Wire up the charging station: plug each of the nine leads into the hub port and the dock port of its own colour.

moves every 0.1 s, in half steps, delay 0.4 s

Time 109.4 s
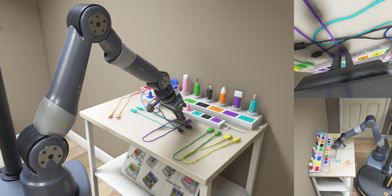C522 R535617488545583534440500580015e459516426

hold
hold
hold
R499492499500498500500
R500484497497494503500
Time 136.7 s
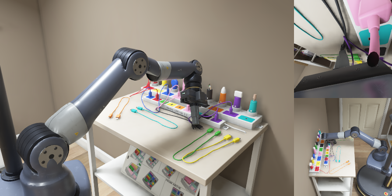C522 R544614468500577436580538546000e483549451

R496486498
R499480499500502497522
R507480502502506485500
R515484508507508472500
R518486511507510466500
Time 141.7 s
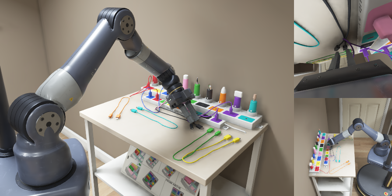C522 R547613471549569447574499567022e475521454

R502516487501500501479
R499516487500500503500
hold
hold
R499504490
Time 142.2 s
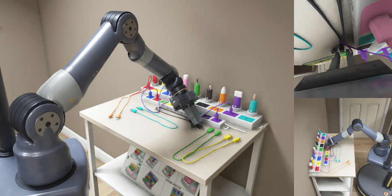C522 R550615471549569447574499567020e477522454

R501500480
R504498466
R506492456
R506484454
R507474455
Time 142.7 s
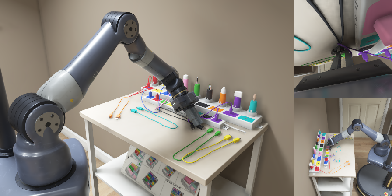C522 R550616470549570447574499568015e477522453

R504476466
R501486483
R499496496
hold
hold
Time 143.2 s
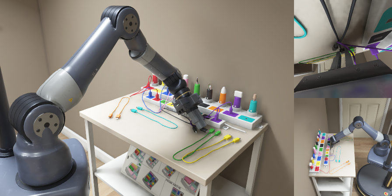C522 R552613459548570447574500567015e478516446

hold
R499492499503500500500
R497484500506500503500
R496474501514500515500
R493466504522498523500
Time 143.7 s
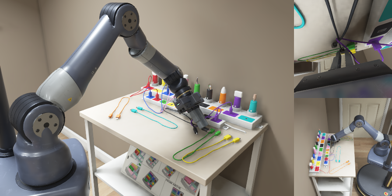C522 R552612458548570447574500567015e478516446

R491462508527498526500
R490464512529500525500
R491466517529500525500
R491468519527498526500
R491472522529498528500
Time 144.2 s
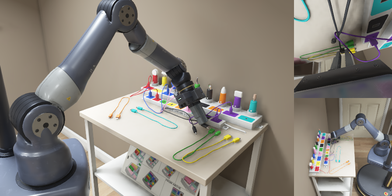C522 R551605459538583459573500568015e476509440

R493474525529500528500
R498478527529500528500
R500482530527498526500
R504484531529498528500
R509488533529498528500
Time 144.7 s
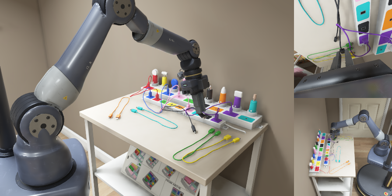C522 R549597465516597484572500569015e476505432

R516492532529500528500
R519496529527500526500
R522502526527498526500
R522506523530498527500
R523514519529500528500
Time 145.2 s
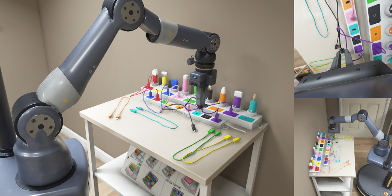C522 R550594473493599507571500570015e486513431

R522520512527500526500
R517528503527500526500
R514528495529500525500
R510520493523500522500
R505512493516500515500
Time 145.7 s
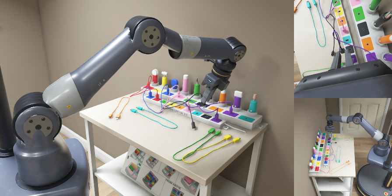C522 R557596480466588534570500571015e501531429

R500506497508500509500
R500500497503500503500
hold
hold
hold
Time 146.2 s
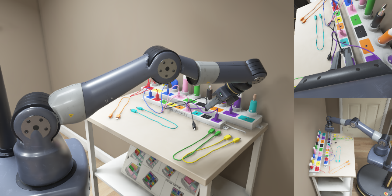C522 R560601480453574548570499571015e509547426

R500506503
R500512506503498500500
R500516508
R500514508
R500514508
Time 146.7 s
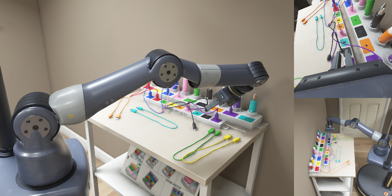C522 R560601480452573548570499571015e509548426

R500514506
R500512503
R499510501
R499512499
R499518499
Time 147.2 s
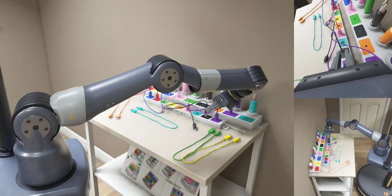C522 R561606482451573549569498572015e510553427

R499526499499500499500
R497536500
R497544500
R496534501
R496536498
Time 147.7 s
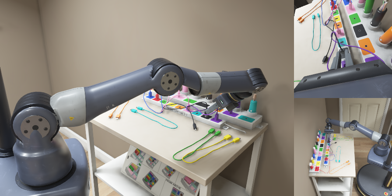C522 R561607482451572550569497572015e511555427

hold
R496526498
hold
R496522498
R496512498
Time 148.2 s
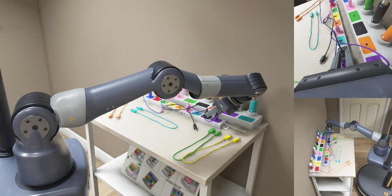C522 R561611482451571550569496572015e511557427

R496500498496498498513
R496498498
hold
hold
hold
hold
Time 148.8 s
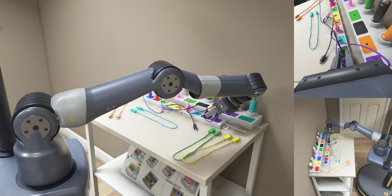C522 R561611482451572549569497572025e511556427

R500488497499502499500
R503476494496504496500
R506460492486510488500
R505450490479516481500
R500440492477518478500
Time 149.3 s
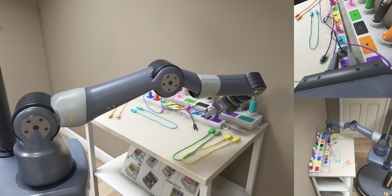C522 R561609482452573549569498572028e510555427

R497440491474520478491
R496442493472520479500
R495440494472520479500
R492442494472520482500
R489440494471520483500
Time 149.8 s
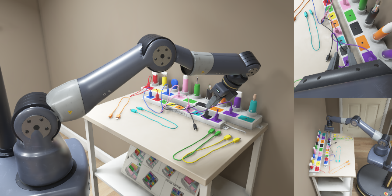C522 R562596480473588538580498560019e502532428

R482444489471520483500
R474452486469520485500
R463470480468518486500
R454488477469518488500
R454510477469520488500
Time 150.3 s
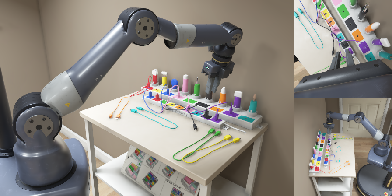C522 R558581478494599516590498544019e489516430

R463530480468520489500
R472546488466518490500
R481552491466520493500
R486554491466520493500
R490556493466520493500
